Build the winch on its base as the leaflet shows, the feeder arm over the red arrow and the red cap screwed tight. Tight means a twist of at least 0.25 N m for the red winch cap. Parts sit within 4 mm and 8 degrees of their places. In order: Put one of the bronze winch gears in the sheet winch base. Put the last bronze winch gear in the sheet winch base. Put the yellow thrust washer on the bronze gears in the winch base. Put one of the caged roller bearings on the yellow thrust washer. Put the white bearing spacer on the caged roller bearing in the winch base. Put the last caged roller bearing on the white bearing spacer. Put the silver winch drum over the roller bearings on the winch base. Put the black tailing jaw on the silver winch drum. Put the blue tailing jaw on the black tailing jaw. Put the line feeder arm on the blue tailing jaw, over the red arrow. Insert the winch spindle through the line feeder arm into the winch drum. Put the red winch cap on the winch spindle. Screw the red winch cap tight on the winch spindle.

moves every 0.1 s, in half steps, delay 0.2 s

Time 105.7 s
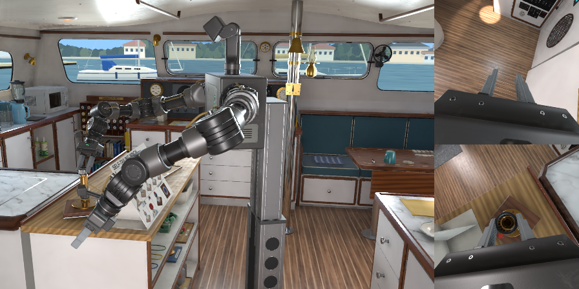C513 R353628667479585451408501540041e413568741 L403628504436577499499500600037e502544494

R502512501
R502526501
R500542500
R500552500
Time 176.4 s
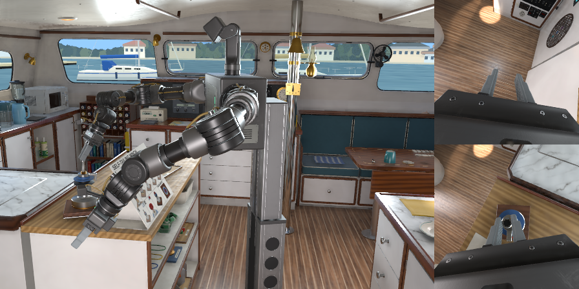C513 R352615668456585472447500585019e409550742 L403628504436577499499500600037e502545494

R502540501
R502526501
R500514500
hold
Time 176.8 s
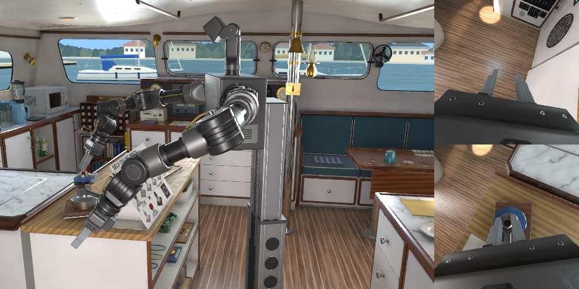C513 R352624668456585472447500585019e410556742 L403628504436577499499500600037e502545494

hold
R502504501500500500515
hold
hold
hold
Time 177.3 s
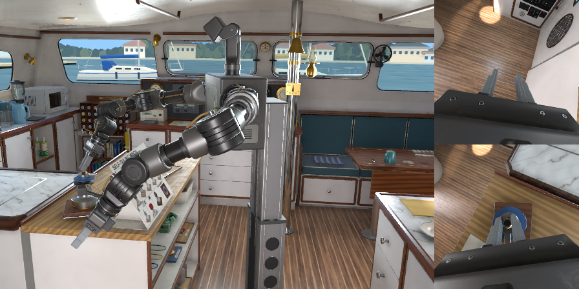C513 R352625668455585472447500585019e410557742 L403628504436577499499500600037e502545494

hold
R500498500
hold
hold
hold
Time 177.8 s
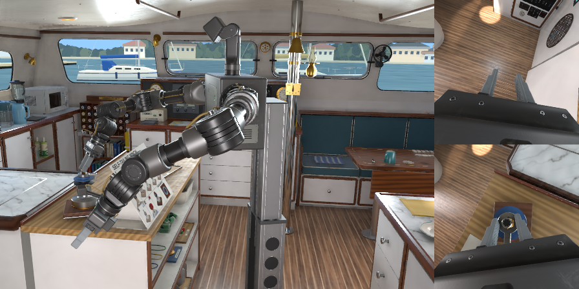C513 R352626668456585472447500585034e410557742 L403628504436577499499500600037e502545494

R514476513501502498500
R529458531501504498500
R540464563500512496500
R544492591500520488500
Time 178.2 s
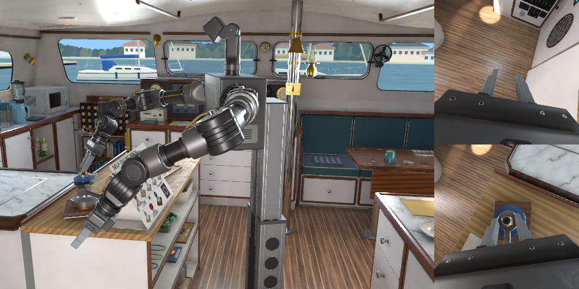C513 R354623669456585473448500585034e410556743 L403628504436577499499500600037e502545494

R542514610499524486500
R539526615500526484500
R537532614500526484500
R537532612502528485530e541496565
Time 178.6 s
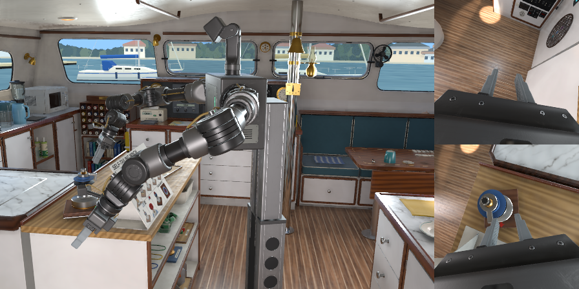C513 R363622687458588478460504591034e415554756 L403627504436577499499500600037e502545494

R538532613502528485500
R539528611500526484500
R540530614500526484500
R538530613500528484500
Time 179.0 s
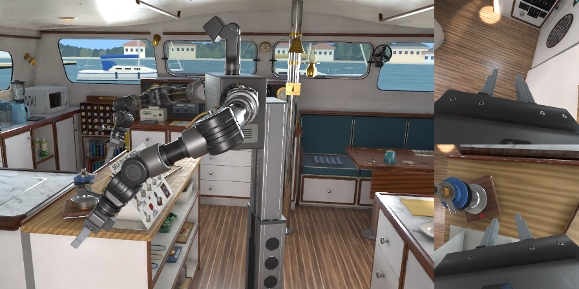C513 R370628711465593486479507598043e424554770 L403628504436577499499500600037e502544494

R537530612502528485500
R538530610502526485500
R538528610501526487500
R540528609499528486500
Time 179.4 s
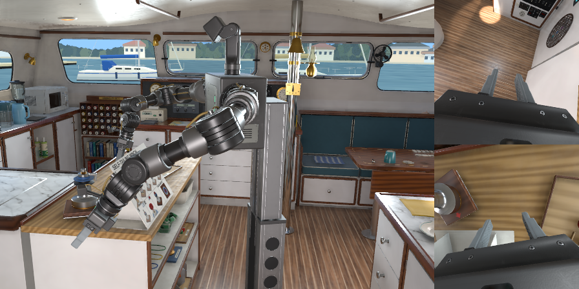C513 R378634734473596492499508600064e434554782 L403627504436577499499500600037e502545494

R539530611500528484500
R539530611500526484500
R538528610502526485500
R539528611502528485500
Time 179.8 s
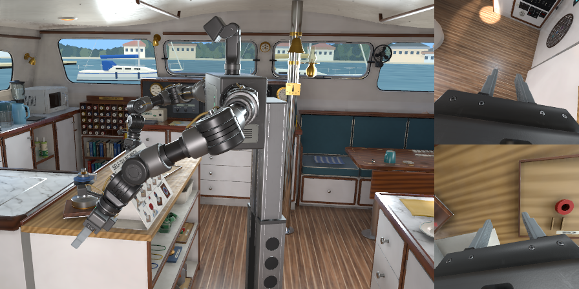C513 R386640756483598497519507598064e444553791 L403627504436577499499500600037e502545494

R539528608502528485500
R540530607501526487500
R537534603501524487500e512498507
R533538594500520488500
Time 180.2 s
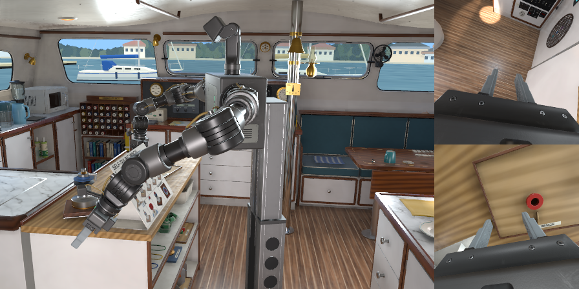C513 R394646779493600499538503592064e451553795 L403628504436577499499500600037e502545494

R520538565500514493500
R512536535
R505528512
R502520504
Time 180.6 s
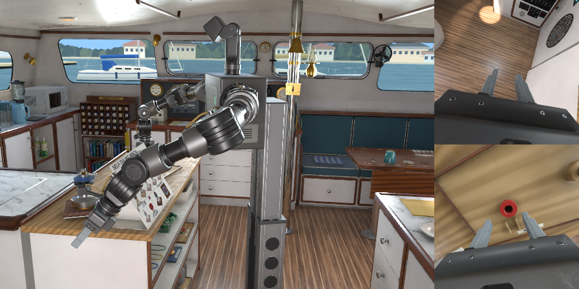C513 R400654796500600499550501587064e453554796 L403627504436577499499500600037e502545494

R501516498
R501514498
R500508500
hold
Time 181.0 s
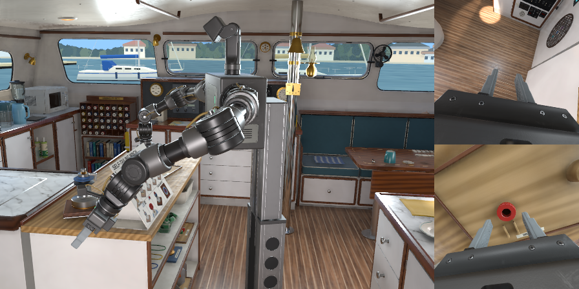C513 R400658796500600500550500587064e452556795 L403628504436577499499500600037e502545494

hold
hold
R500518500
R500536500
R500544500501500498500
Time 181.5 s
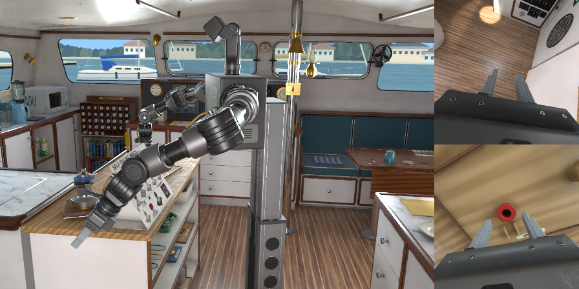C513 R400659796500600500550500587064e452557795 L403628504436577499499500600037e502545494

R499540502
R498530499
R500520500
R501512498
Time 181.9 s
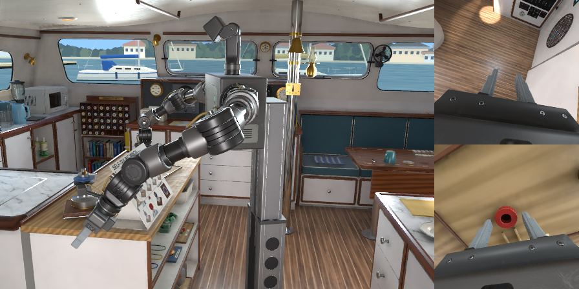C513 R400667796501600500550500587064e449561792 L403628504436577499499500600037e502545494

R501508498
hold
hold
R499500502500500500471
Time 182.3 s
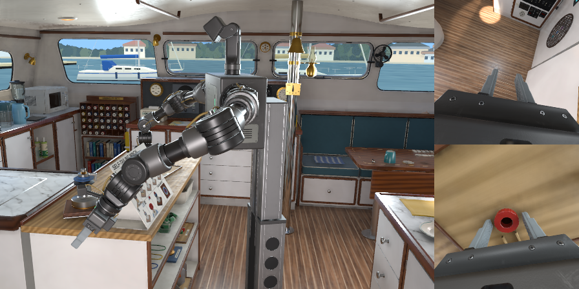C513 R400670796500600500550500587064e448563791 L403627504436577499499500600037e502545494

hold
hold
hold
hold
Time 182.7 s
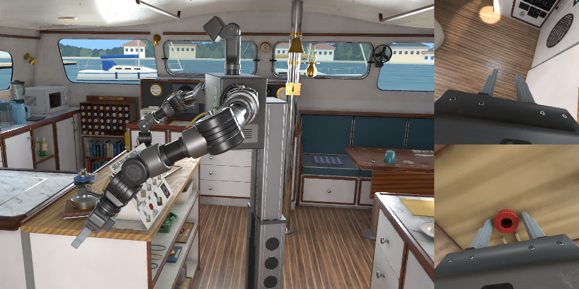C513 R400670796500600500550500587056e448563791 L403628504436577499499500600037e502545494

hold
R502498501
R502488501
R500476500
R499462497
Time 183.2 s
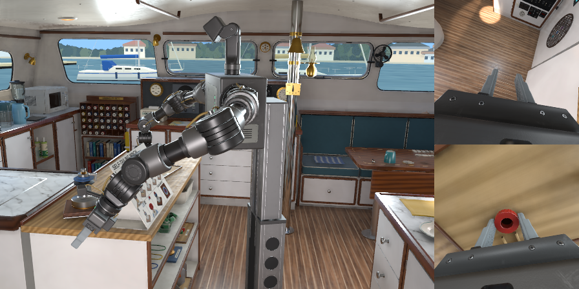C513 R400670797500600500550500587048e448563791 L403628504436577499499500600037e502545494

R501454498
R502462501
R500476500
R500490500
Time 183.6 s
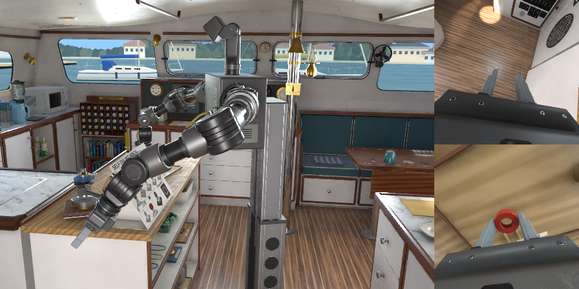C513 R400662797500600500550500587048e451559793 L403628504436577499499500600037e502545494

hold
hold
hold
R492482474500494500500
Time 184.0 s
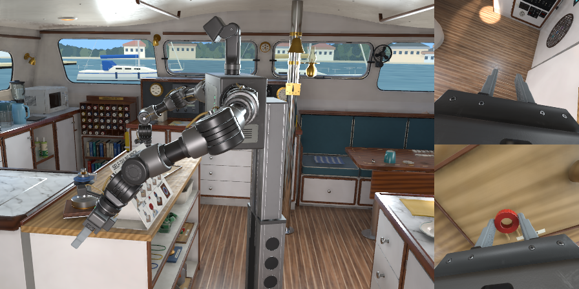C513 R400660797500600500550500587048e451558794 L403628504436577499499500600037e502545494

R483462450500486500500
R473444427500480500500
R469436415500478500500
R467432406500476500500
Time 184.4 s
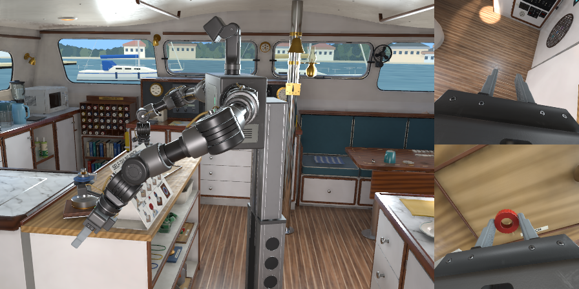C513 R398656790500600500544500590048e451556794 L403627504436577499499500600037e502545494

R467432406500476500500
R467432406498476499500e452472472
R466432408498476499500e446458466
R466432408500476500500e446448462
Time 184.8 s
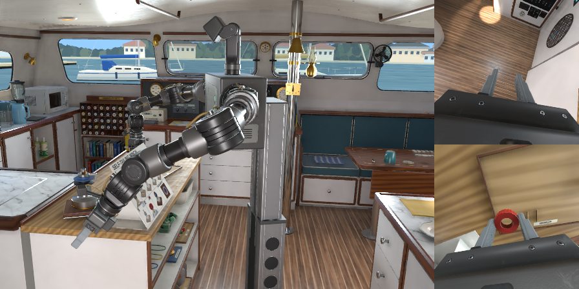C513 R391642771499600500529500596048e445553791 L403628504436577499499500600037e502545494

R468432407501476498500e446442454
R467430406501476498500e441436447
R467430406500476500500e445430443
R467430406500476500500e448422435
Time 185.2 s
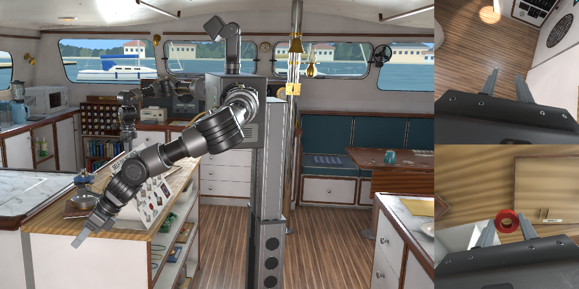C513 R384628752500600500512500599048e435543784 L403627504436577499499500600037e502544494

R467432409498476499500e450422427
R467430409498476499500e455424423
R466432408500476500500e461428420
R467432409500476500500e466434415
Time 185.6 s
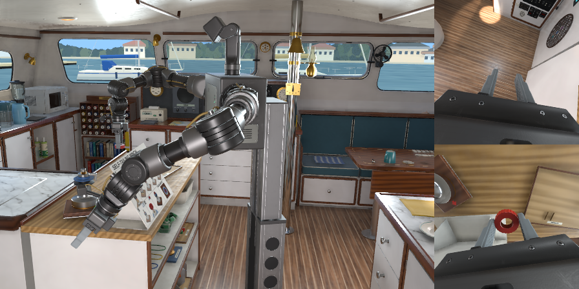C513 R377613733500600500494500600048e424527771 L403627504436577499499500600037e502545494

R467432406500476500500
R467430406500476500500e475448411
R468432407500476500500e481444406
R466432408500476500500e485448399
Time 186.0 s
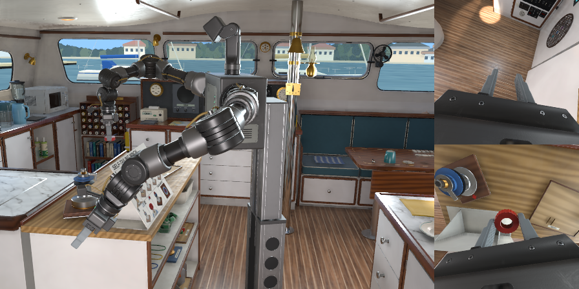C513 R370599714500600500477500597048e416514754 L403628504436577499499500600037e502545494

R467440409500476500500e488462398
R467474409500478500500
R469516417500480500500
R479568444500488500500
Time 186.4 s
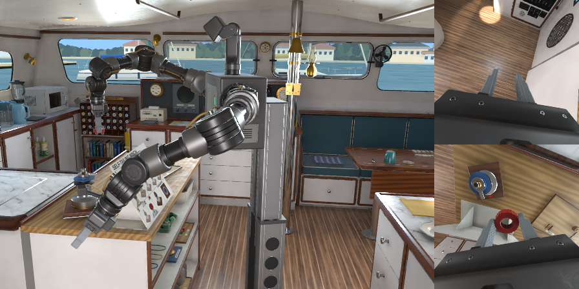C513 R363586695500600500461500592048e413504733 L403628504436577499499500600037e502545494

R487598467499494502500
R486606469
R479590453
R475570432
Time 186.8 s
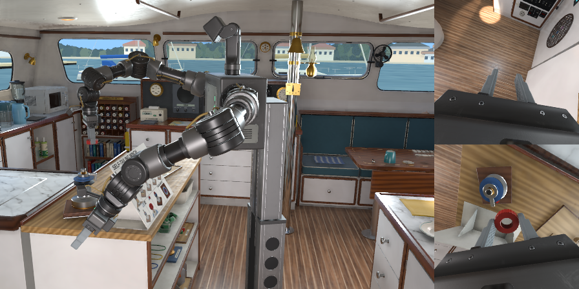C513 R359600684500600501454500589048e408512719 L403628504436577499499500600037e502545494

R475552423
R481542441
R490536469
R497530494
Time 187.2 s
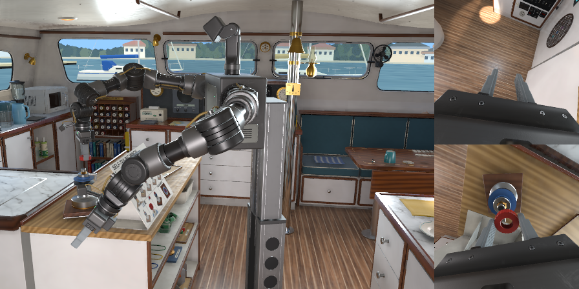C513 R354614670500600500454500589048e406525704 L403628504436577499499500600037e502545494

R498520503
R500516504
R500512500
R501508498
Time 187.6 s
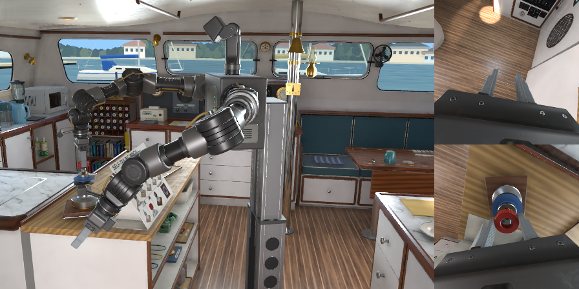C513 R353620669500600500454500589048e406530698 L403627504436577499499500600037e502545494

hold
hold
R501500503
hold
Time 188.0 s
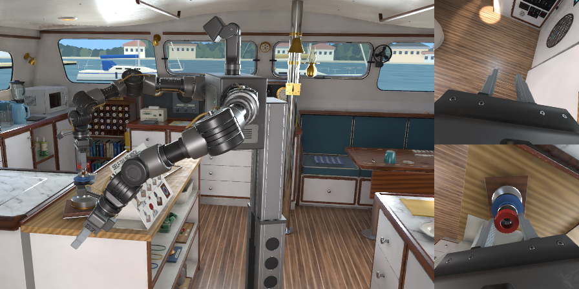C513 R353621668500600500454500589048e406532698 L403628504436577499499500600037e502545494

R500508500
R498514499
R500520500
R499518502
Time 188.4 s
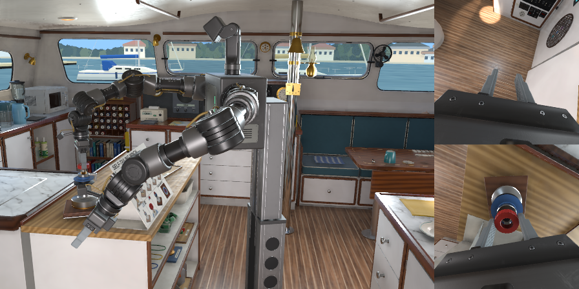C513 R353623668500600500454500589048e406532698 L403627504436577499499500600037e502545494

R499514502
R499510502
R500510500
R501510498
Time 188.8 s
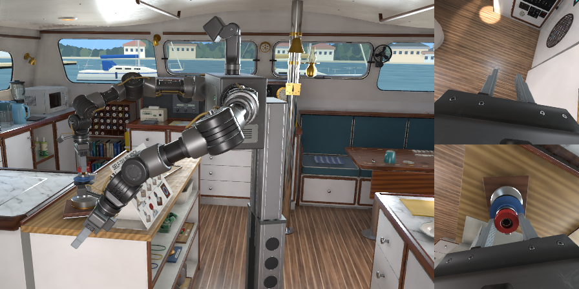C513 R353626669500600500454500589048e406535697 L403628504436577499499500600037e502545494

R501508498
R500506500
hold
hold
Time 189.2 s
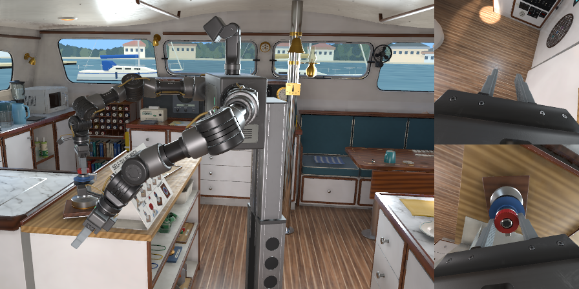C513 R353627668500600500454500589048e406536697 L403627504436577499499500600037e502545494

hold
R502506501500546500505
R502506501500592500500
R502506501500616500500
R503506502500618500500
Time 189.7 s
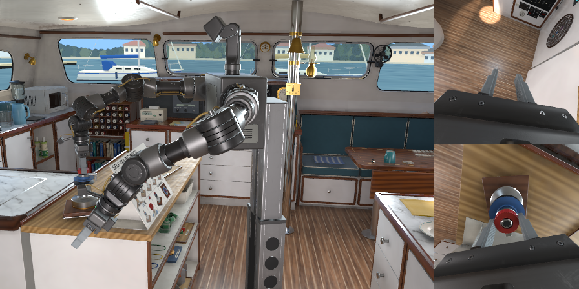C513 R353627668500600500464500593048e406537697 L403628504436577499499500600037e502545494

R503506502500620500500
R503506502499618497500e502508497
R504506500499618497500
R504506500500616500500e500504504
